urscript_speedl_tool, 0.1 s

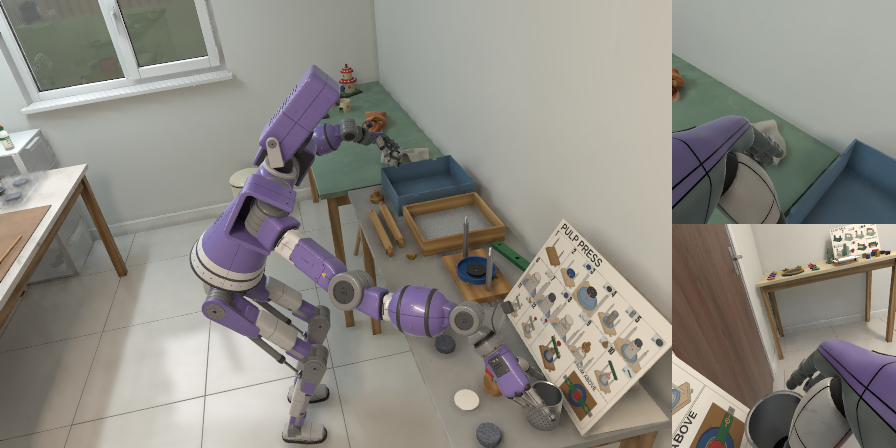R 332 919 686, 70 71 -7, -10 0 -99, 60, tips 15 -4 124, 15 98 126, 6 43 74, -10 40 66. L 127 856 1836, 59 77 -24, -38 0 -93, 96, tips 15 12 123, 21 -106 124, 4 -106 125, -13 -107 122. Base. Camera 998, -7 54 84, 99 12 0

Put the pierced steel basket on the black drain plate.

speedl(in_tool([0.000, 0.000, 0.000, 0.00, 0.00, 0.00]), a=5) # right
rq_move(121) # right
set_thumb([0.001, 0.037, 0.001]) # right
set_index([0.001, -0.033, 0.001]) # right
set_middle([0.000, 0.000, 0.000]) # right
set_ring([0.000, 0.000, 0.000]) # right
speedl(in_tool([0.000, 0.000, 0.000, 0.00, 0.00, 0.00]), a=5) # left
rq_move(0) # left
set_thumb([0.000, 0.000, 0.000]) # left
set_index([0.000, 0.000, 0.000]) # left
set_middle([0.000, 0.000, 0.000]) # left
set_ring([0.000, 0.000, 0.000]) # left
set_base([0.000, 0.000, 0.00])
